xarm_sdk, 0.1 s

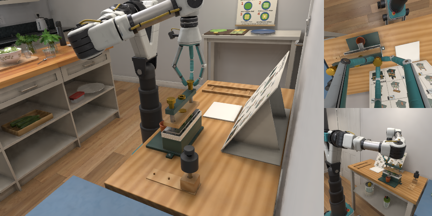R 433 -342 209, 0 0 -100, 67 74 0, 24, tips 0 -20 198, 16 9 199, -15 9 199. Base. Camera 786 -1133 539, -47 76 -44, 87 49 -8
arm.set_servo_cartesian([432.7, -341.7, 209.4, 179.9, 0.1, 137.8])
arm.set_gripper_position(118)
arm.move_thumb(0.0, -20.1, 198.4)
arm.move_index(15.7, 9.3, 199.1)
arm.move_middle(-15.0, 8.6, 198.8)
base.move(0.0, 0.0, 0.0)

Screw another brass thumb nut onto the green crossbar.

arm.set_servo_cartesian([433.0, -341.5, 208.1, 179.9, 0.0, 140.3])
arm.set_gripper_position(52)
arm.move_thumb(0.0, -21.1, 198.4)
arm.move_index(15.7, 8.3, 199.1)
arm.move_middle(-15.0, 7.6, 198.8)
base.move(0.0, -0.1, 0.0)
